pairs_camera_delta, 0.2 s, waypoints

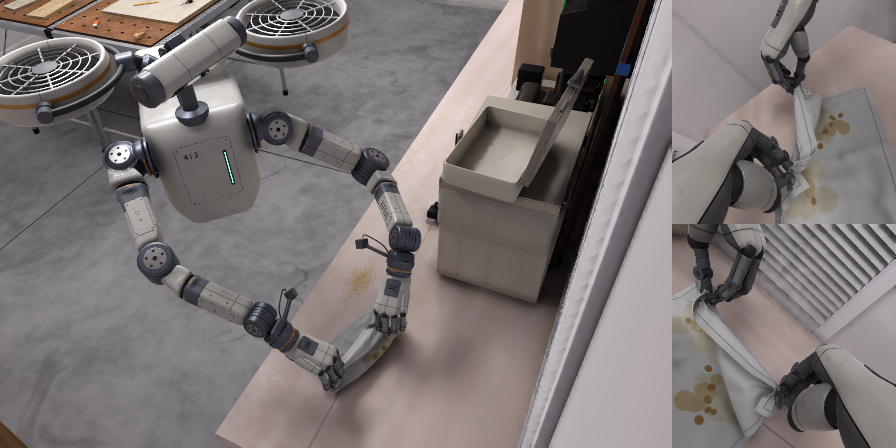R -10 347 1279, 29 75 59, 88 3 -47, 0, tips 17 53 119, 18 62 126, 4 50 121, -12 52 122, -28 54 109. L 121 244 1349, 7 76 65, 36 -63 69, 0, tips 17 -46 121, 21 -61 126, 3 -58 125, -12 -54 122, -28 -55 109. Camera 1207, -9 -72 -69

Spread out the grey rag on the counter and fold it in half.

R: position x=-24 y=-13 z=+39 rotation rx=+1.2 ry=-11.2 rz=-1.1 thumb thumb_x=+2 thumb_y=+18 thumb_z=-10 index index_x=+1 index_y=-23 index_z=-9 middle middle_x=+0 middle_y=+0 middle_z=+0 little little_x=+0 little_y=+0 little_z=+0 | L: position x=-28 y=-11 z=+51 rotation rx=+3.4 ry=+6.2 rz=+4.4 thumb thumb_x=+2 thumb_y=-22 thumb_z=-12 index index_x=-1 index_y=+19 index_z=-8 middle middle_x=+1 middle_y=+9 middle_z=-4 ring ring_x=+0 ring_y=-1 ring_z=+0 little little_x=+0 little_y=+0 little_z=+0
